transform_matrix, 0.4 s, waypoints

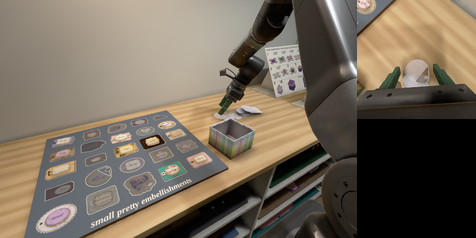R 637 -255 45, 32 32 -89, 73 -68 2, 79. Base. Camera 85 276 403, 77 -41 -49, -48 -88 -1
matrix: 0.602 0.732 0.319 0.637 0.661 -0.681 0.315 -0.255 0.448 0.021 -0.894 0.045; gripper: 0.079
base: 0.000 0.000 0.000

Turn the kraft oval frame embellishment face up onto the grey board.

matrix: 0.599 0.732 0.324 0.638 0.658 -0.681 0.321 -0.255 0.456 0.021 -0.890 0.015
